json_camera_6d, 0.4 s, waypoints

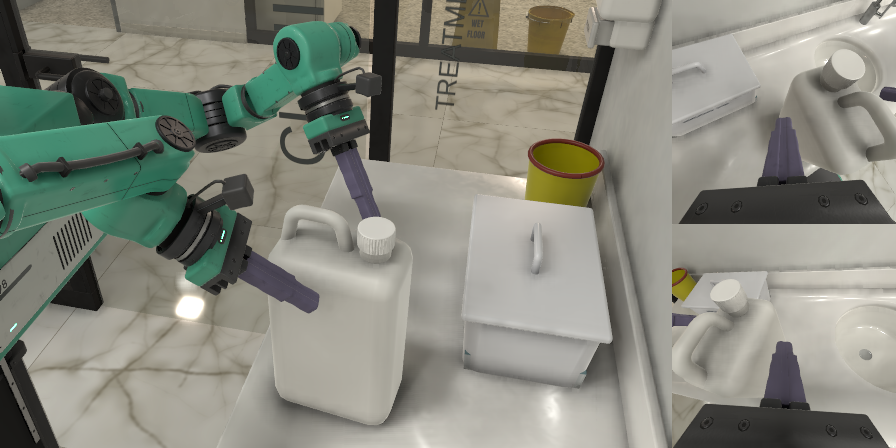R -33 84 721, 74 50 45, -11 75 -65, 0. L 45 -15 859, 37 93 8, -61 31 -73, 0. Camera 760, 0 -80 -60
{"right": {"position": [-0.033, 0.084, 0.721], "rotation": [0.660, -0.432, -0.615, -0.112, 0.753, -0.649], "gripper": 0.000}, "left": {"position": [0.045, -0.015, 0.859], "rotation": [0.700, -0.221, -0.679, -0.610, 0.309, -0.730], "gripper": 0.000}}

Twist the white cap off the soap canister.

{"right": {"position": [-0.033, -0.001, 0.704], "rotation": [0.656, -0.438, -0.614, -0.239, 0.651, -0.720], "gripper": 0.000}, "left": {"position": [0.068, -0.054, 0.780], "rotation": [0.691, 0.181, -0.700, -0.704, 0.388, -0.595], "gripper": 0.000}}
